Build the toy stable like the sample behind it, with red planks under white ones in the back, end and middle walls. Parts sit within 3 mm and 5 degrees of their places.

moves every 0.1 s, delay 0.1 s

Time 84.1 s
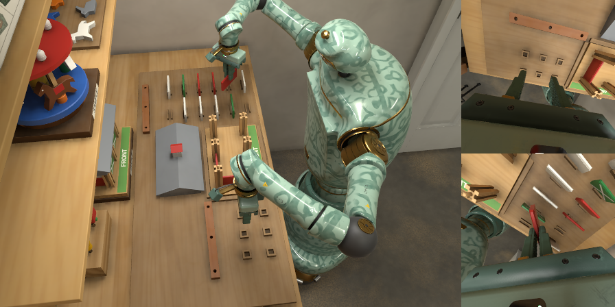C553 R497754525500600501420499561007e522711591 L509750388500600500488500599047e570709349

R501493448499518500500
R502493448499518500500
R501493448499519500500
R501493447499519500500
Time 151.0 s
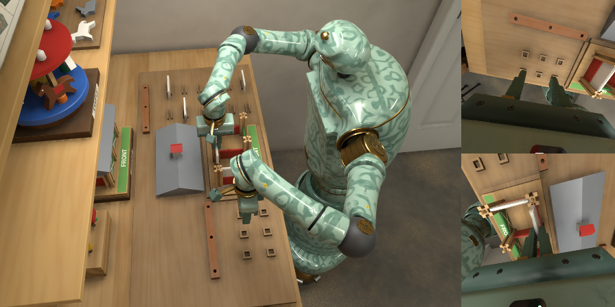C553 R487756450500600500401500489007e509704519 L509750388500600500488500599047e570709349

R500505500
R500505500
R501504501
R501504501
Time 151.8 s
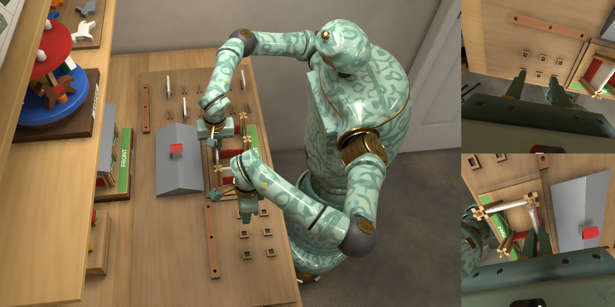C553 R487760450500600500401500489007e507707519 L509750388500600500488500599047e570709349

hold
hold
R501508500
R501517500
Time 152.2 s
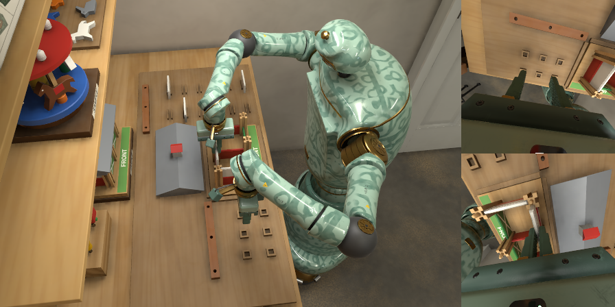C553 R487762450500600500401500489007e507708519 L509750388500600500488500599047e570709349

R500520501
R500518501
R501514500
R501510500
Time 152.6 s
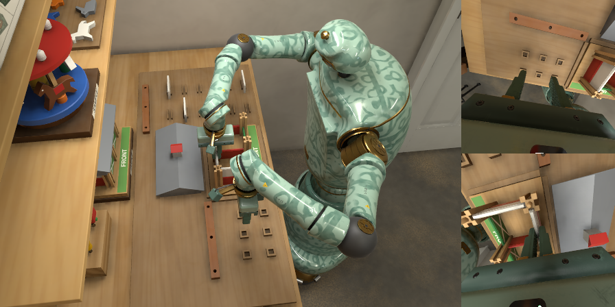C553 R487770450500600500401500489007e506713520 L509750388500600500488500599047e570709349

hold
hold
hold
R501500500500500500523
hold
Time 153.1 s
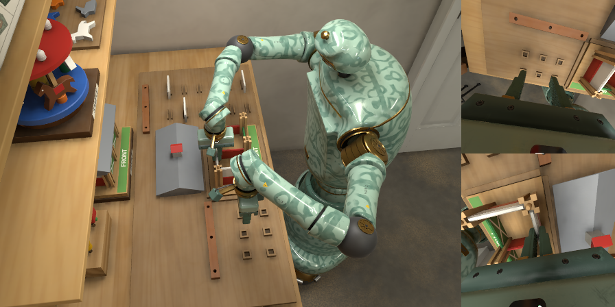C553 R487771450500600500401500489007e506713520 L509750388500600500488500599047e570709349

hold
hold
hold
hold
R500487501
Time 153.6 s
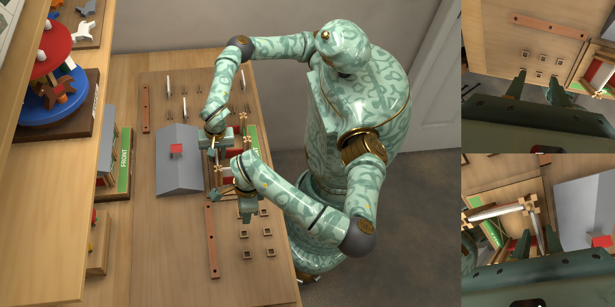C553 R487771450500600500401500489030e506713520 L509750388500600500488500599047e570709349

R499474503
R495465512
R490465524
R484476537
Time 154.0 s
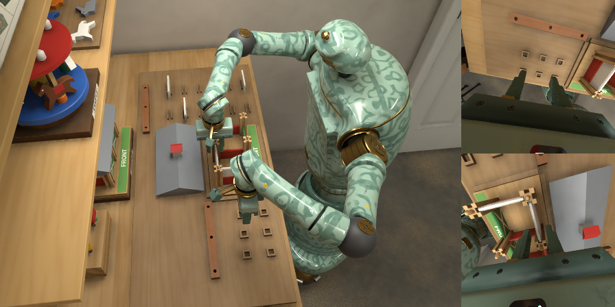C553 R484759455500600500401500489030e507705524 L509750388500600500488500599047e570709349

R480490545
R478499549500500500500
R478504549
R478506550
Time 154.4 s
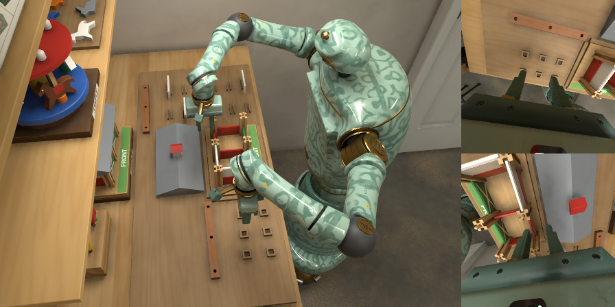C553 R475757475500600500401500489030e505704541 L509750388500600500488500599047e570709349

R478506549
R478506549
R478506549
R479506549
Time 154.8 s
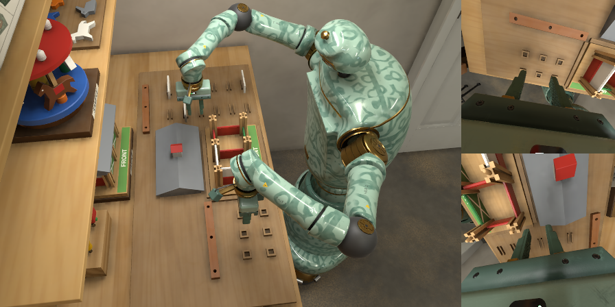C553 R466760496500600500401500489030e506706556 L509750388500600500488500599047e570709349

R479507549
R479512548
R480518544
R484527535
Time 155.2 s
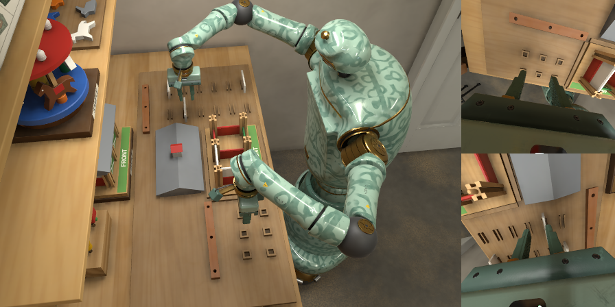C553 R457765516500600500401500489030e508709566 L509750388500600500488500599047e570709349

R489532525
R494531513
R498524505
R500513501
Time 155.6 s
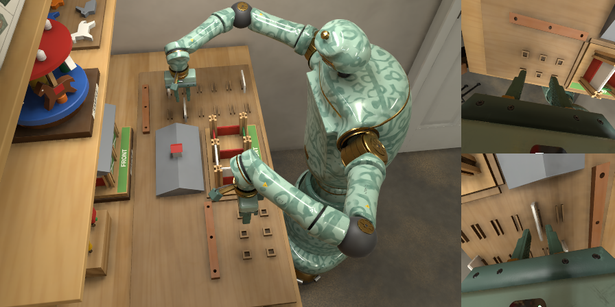C553 R453778523500600500401500489030e508716570 L509750388500600500488500599047e570709349

hold
hold
hold
R502510500
R503519500
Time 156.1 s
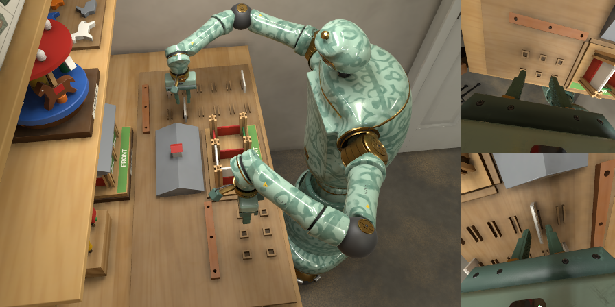C553 R453779523500600500401500489030e508717570 L509750388500600500488500599047e570709349

R502522501
R501517500
R501509500
R500503500
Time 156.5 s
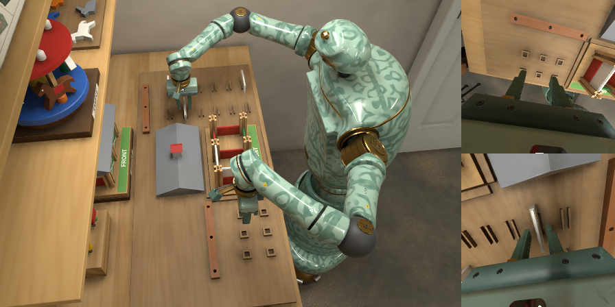C553 R454788523500600500401500489030e507721570 L509750388500600500488500599047e570709349

hold
R501499500500500500470
R501499500
hold
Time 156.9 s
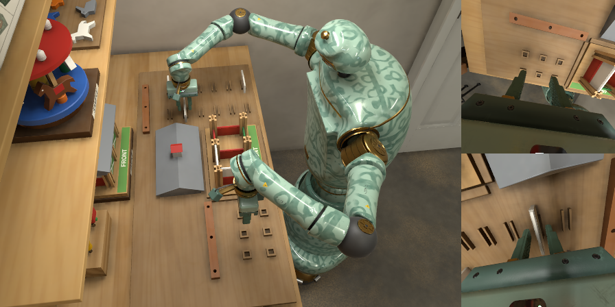C553 R454788523500600500401500489010e507721570 L509750388500600500488500599047e570709349

hold
hold
hold
R501488500500502500500
R501475500500504500500
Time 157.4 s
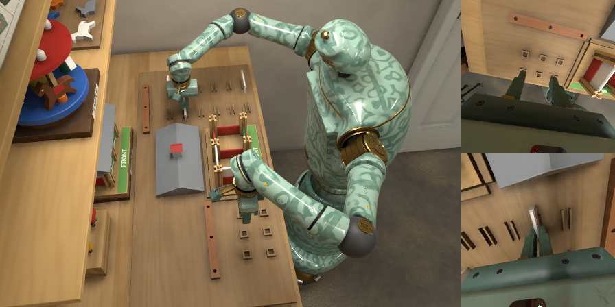C553 R454786523500600500400500490007e507720570 L509751388500600500488500599047e570709349

R501464500500510500500
R501460500500515500500
R502459498500518500500
R504461495500519500500
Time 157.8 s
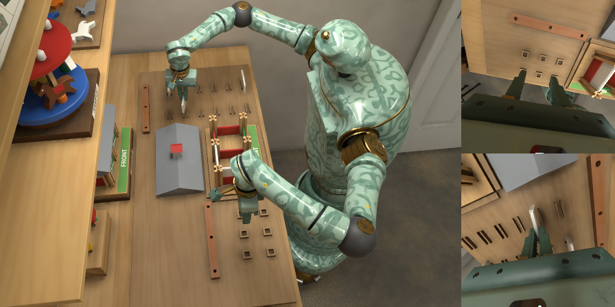C553 R454771523500600500400500510007e509712570 L509750388500600500488500599047e570709349

R507465491500519500500
R510470488500518500500
R514475483500518500500
R517480479500518500500
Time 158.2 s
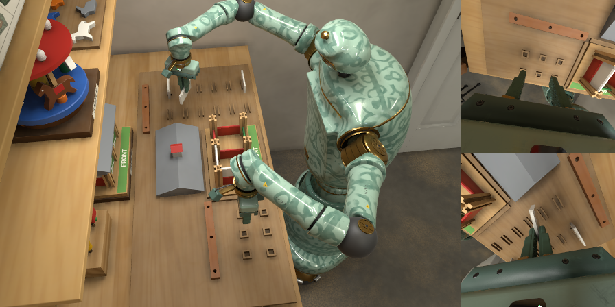C553 R459756517499600500408499540007e510706568 L509750388500600500488500599047e570709349

R520485475500519500500
R522489472500519499500e497499491
R524493469500518499500
R526495467499518500500
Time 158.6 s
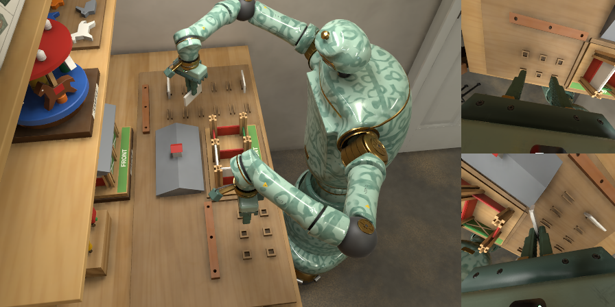C553 R467753506500600500421499561007e509704564 L509750388500600500488500599047e570709349

R528496466499519500500
R528496466500519499500
R527497465500518499500
R526497465499518500500
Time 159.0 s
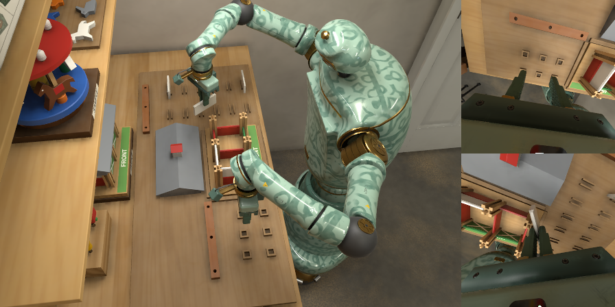C553 R479751491500600500440500580007e507704557 L509750388500600500488500599047e570709349

R527496466499519500500
R527496467500519500500
R525498469500519499500
R522499472500518499500
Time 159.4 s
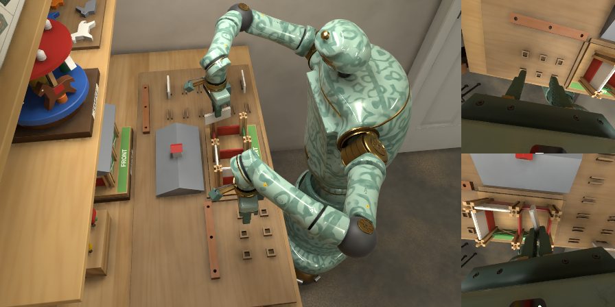C553 R490750477500600500464499593007e505704547 L509750388500600500488500599047e570709349

R520500475499517500500
R519502477499516500500
R515507482500512500500
R509511488500507500500
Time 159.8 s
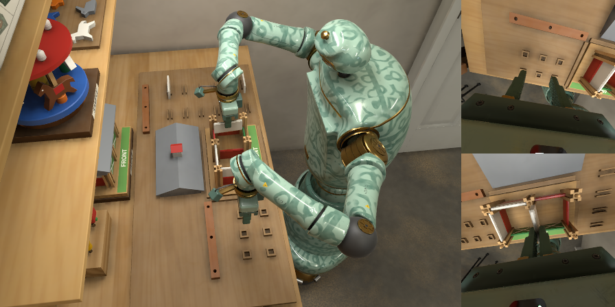C553 R497751468500600500486500599007e505705538 L509750388500600500488500599047e570709349

R504508494500503500500
hold
hold
hold
R501501500
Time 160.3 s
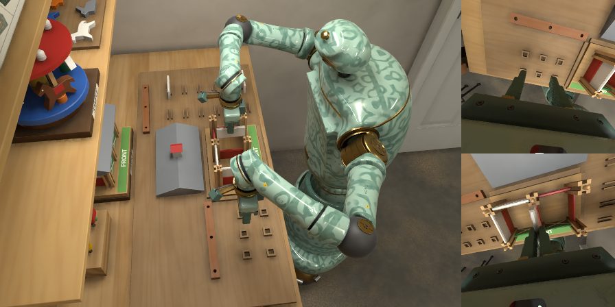C553 R498753466500600500489500599007e504707537 L509750388500600500488500599047e570709349

R502503500499501501500
R502504500
R502504501
R501504501
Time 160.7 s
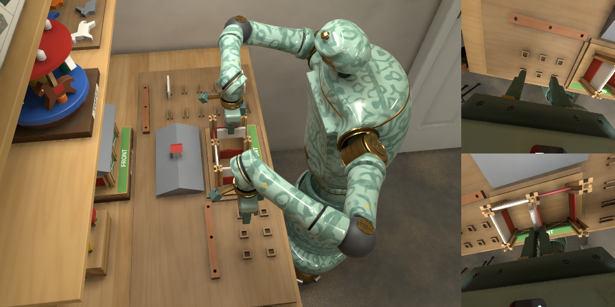C553 R499755466499600499490501599007e504708538 L509750388500600500488500599047e570709349

R500504500
R500504500
R500505500
R501505500
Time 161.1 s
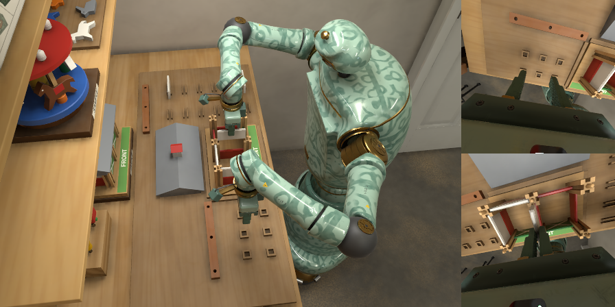C553 R499757466499600499490501599007e504709538 L509750388500600500488500599047e570709349

R501505500
R501504501
R500504501
R500504500
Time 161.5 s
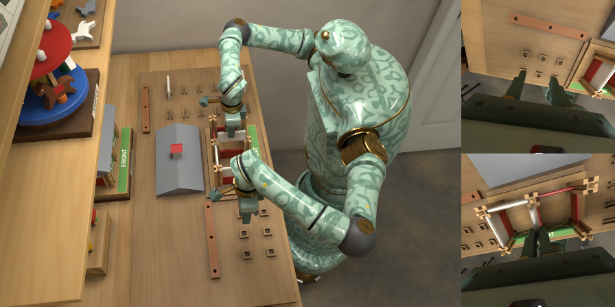C553 R499759466499600499490501599007e503711538 L509750388500600500488500599047e570709349

R501505500
R501503500
hold
hold
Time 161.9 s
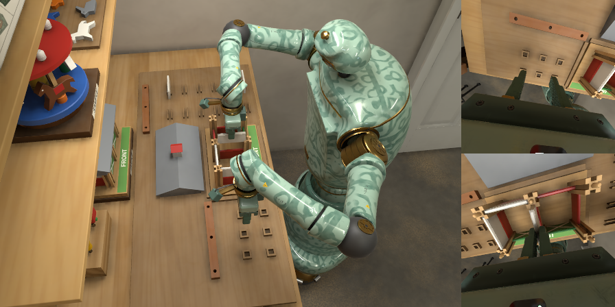C553 R499761466499600499490500599007e503712538 L509750388500600500488500599047e570709349

hold
R501508500
R501517500
R500521501
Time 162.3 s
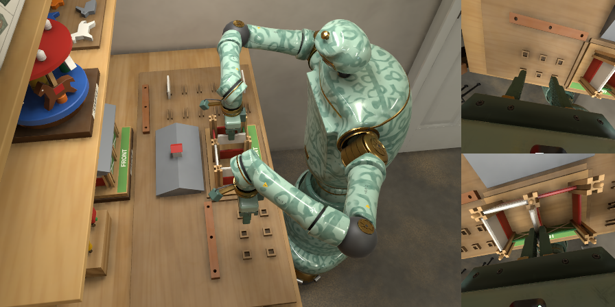C553 R499764466499600499490500599007e503714538 L509750388500600500488500599047e570709349

R500519501
R501514500
R501509500
hold
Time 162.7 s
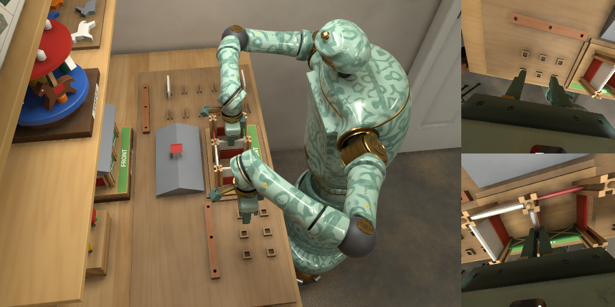C553 R499771466499600499490500599007e502718538 L509750388500600500488500599047e570709349

R500501500
hold
hold
R500500500500500500523
hold
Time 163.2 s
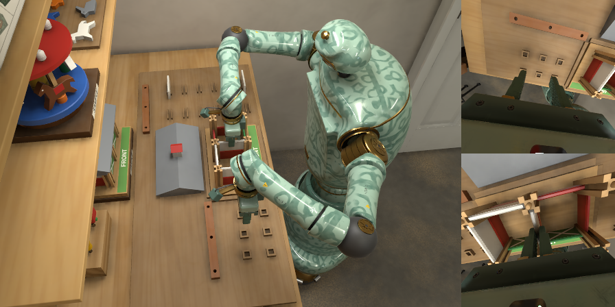C553 R499771466499600499490500599012e502718538 L509750388500600500488500599047e570709349

hold
hold
hold
hold
R501488501500499501500
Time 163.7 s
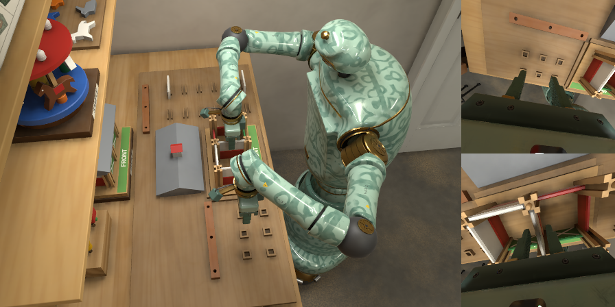C553 R499771466499600499490500599030e502718538 L509750388500600500488500599047e570709349

R501475502500497500500
R502466505500491500500
R502465511500485500500
R503472519500482500500
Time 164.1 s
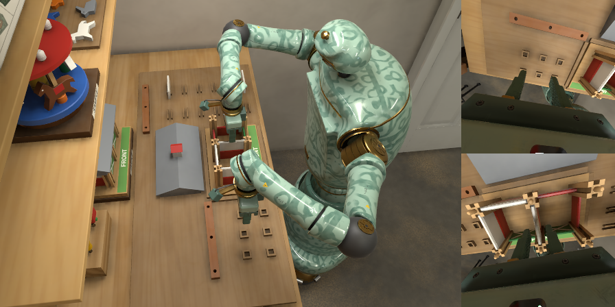C553 R499759468499600499477501597030e504710540 L509750388500600500488500599047e570709349

R504481526501481500500
R505490533501481500500e504494529
R506497538500481500500e504502537
R506504544500481500500e507503543
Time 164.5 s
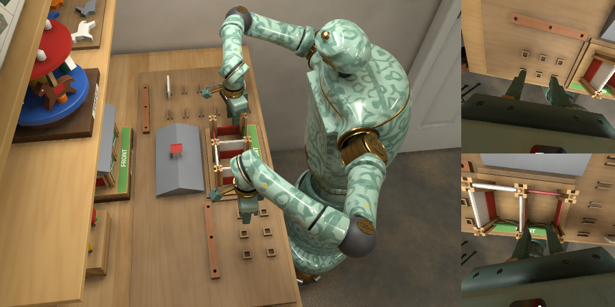C553 R501754481499600499451500587030e505707553 L509750388500600500489500599047e570709349

R506509548501482500500e510505546
R507511550501482500500e514506548
R507511550501481500500
R507511550501481500500 L501500500
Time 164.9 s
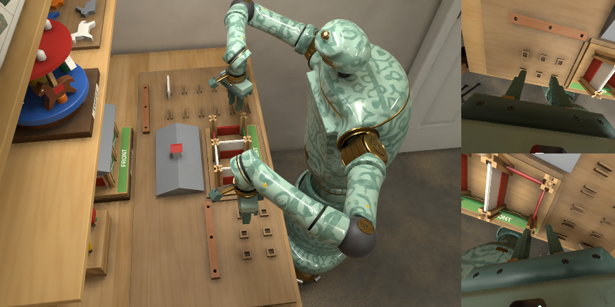C553 R503758502499600499429500570030e511709574 L509750388500600500488500599047e570709349

R507511550501482499500
R507511551501481499500
R507511551501481500500
R507511551501481500500
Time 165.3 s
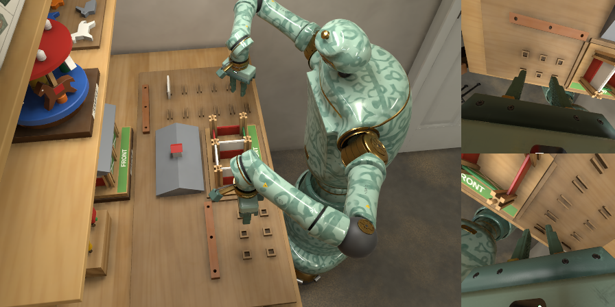C553 R506763523499600499412500548030e523712593 L509751388500600500488500599047e570709349

R507511551501482500500
R507512551501482500500
R507512550501481500500
R506511546501481500500
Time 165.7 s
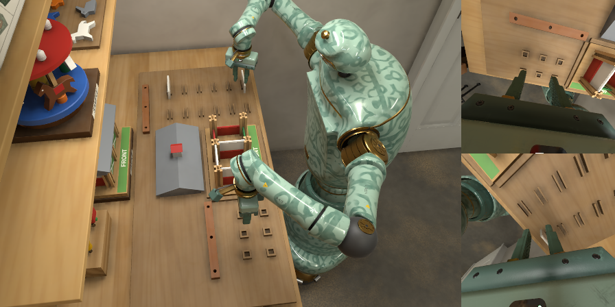C553 R509768544499600499402500522030e541718609 L509751388500600500488500599047e570709349

R506512542501482500500
R505514538501483500500
R505517533501485500500
R503519523501488500500
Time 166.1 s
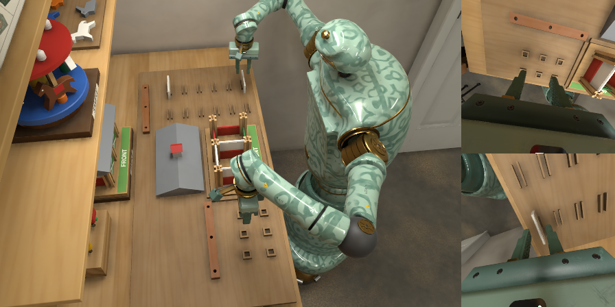C553 R511774560499600499400499497030e557725616 L509751388500600500488500599047e570709349

R502519513501492500500
R500512506501496500500
hold
hold
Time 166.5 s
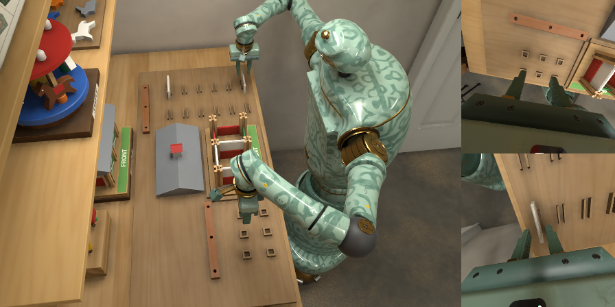C553 R512779564500600500401500489030e560727617 L509751388500600500488500599047e570709349

hold
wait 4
R501510498
R501520498
R501521499
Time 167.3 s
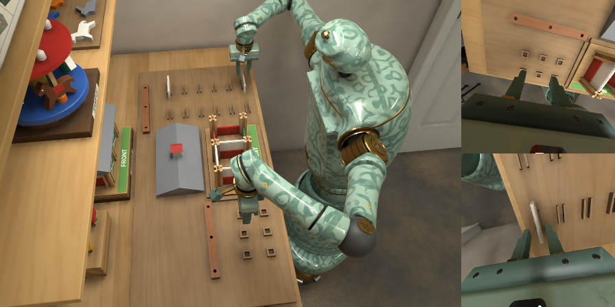C553 R512782563500600500401500489030e560728617 L509751388500600500488500599047e570709349

R501517499
R501510500
R500503500500500500500
hold
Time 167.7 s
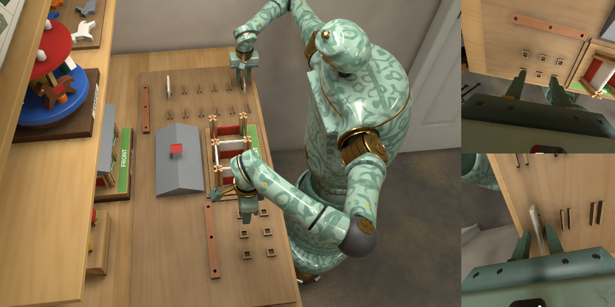C553 R512788563500600500401500489030e559729617 L509751388500600500488500599047e570709349

R500499500500500500470
hold
hold
R501500500
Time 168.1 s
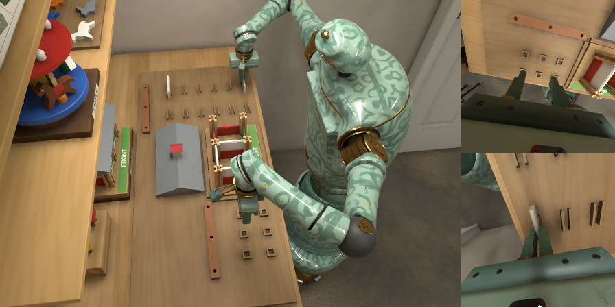C553 R512788563500600500401500489007e559728617 L509751388500600500488500599047e570709349

hold
hold
R500487499
R499473495
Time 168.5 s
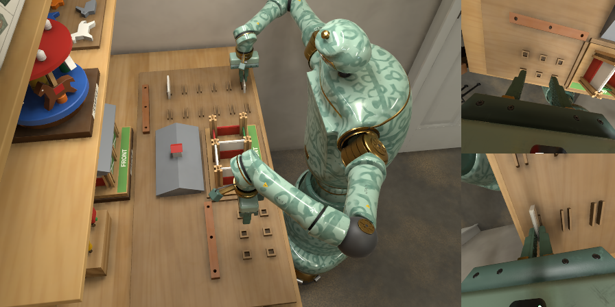C553 R512786563500600500401500489007e559728617 L509751388500600500488500599047e570709349

R495465482
R490465469
R486470458e454475481
R485476452e451474474
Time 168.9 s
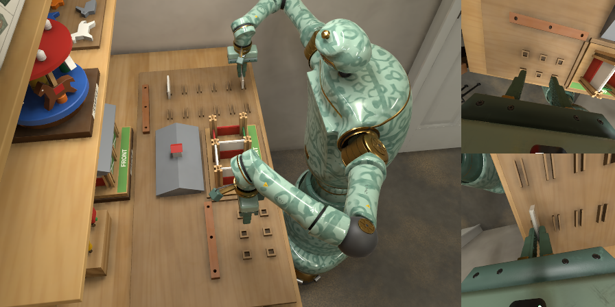C553 R508772551500600500401500489007e546721612 L509751388500600500488500599047e570709349

R485480450e454476469
R484482450
R483482450
R484483449
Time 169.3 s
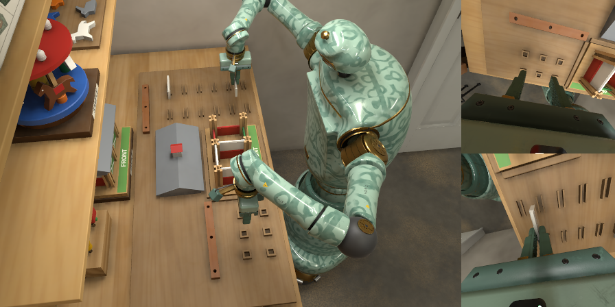C553 R501764530500600501401500489007e527712597 L509751388500600500488500599047e570709349

R484483449499500500500
R484483449
R484483450
R484483450
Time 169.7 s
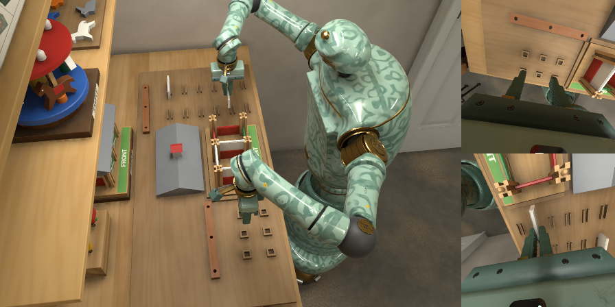C553 R494757509501600501401501489007e514706577 L509751388500600500488500599047e570709349

R483483450
R483484449
R483488450
R485494453
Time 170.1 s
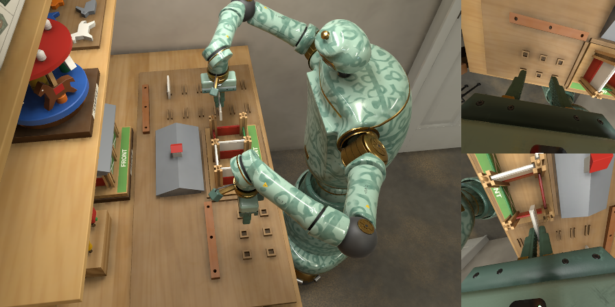C553 R487750487501600501401501489007e508701555 L509751388500600500488500599047e570709349

R489504467
R493512482
R496510494
hold
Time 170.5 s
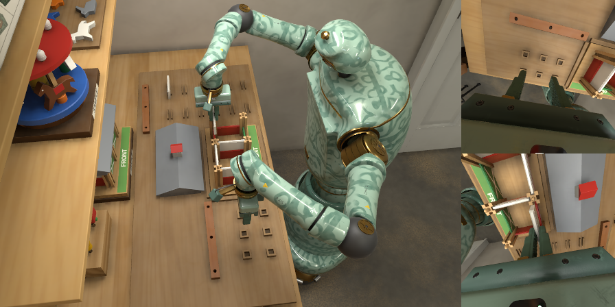C553 R484753478500600500401500489007e506703546 L509751388500600500488500599047e570709349

hold
hold
hold
R500500501
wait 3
R501501501
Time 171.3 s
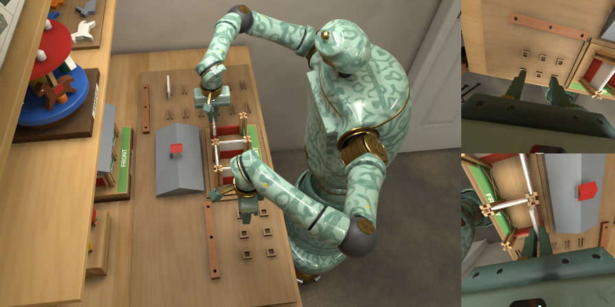C553 R484753478500600500401500489007e506703546 L509751388500600500488500599047e570709349

R501503501
R501504500
R500504500
R501505500
